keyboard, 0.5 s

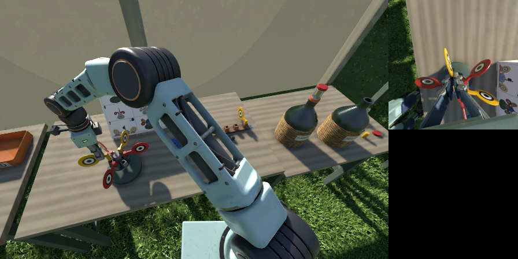R -384 612 367, -5 100 -3, -43 1 90, 5. Base. Camera 772, 0 77 63, 100 0 0

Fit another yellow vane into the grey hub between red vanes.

> a1 f12 s2 x5
